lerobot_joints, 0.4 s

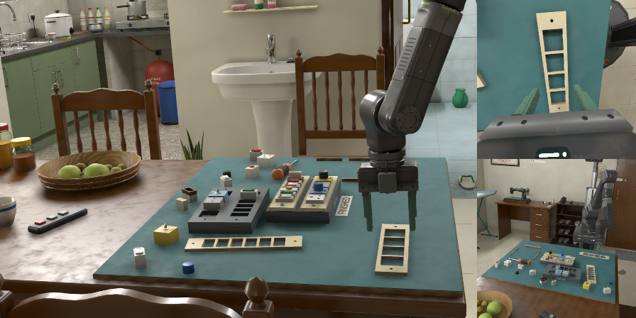R joints -28 42 114 4 26 118, 390 108 77, -4 1 -100, -100 5 5, 70. Torso joints 479. Base. Camera 413 1401 573, 20 -94 -26, -98 -19 -7
{"j1.pos": -27.8, "j2.pos": 42.3, "j3.pos": 113.7, "j4.pos": 3.6, "j5.pos": 26.1, "j6.pos": 117.7, "grip.pos": 63, "t1.pos": 479.2, "forward.pos": 0.0, "left.pos": 0.0, "turn_left.pos": 0.0}

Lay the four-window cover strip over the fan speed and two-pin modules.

{"j1.pos": -27.8, "j2.pos": 42.9, "j3.pos": 113.7, "j4.pos": 4.2, "j5.pos": 25.6, "j6.pos": 117.1, "grip.pos": 63, "t1.pos": 479.2, "forward.pos": -0.1, "left.pos": 0.1, "turn_left.pos": 0.0}
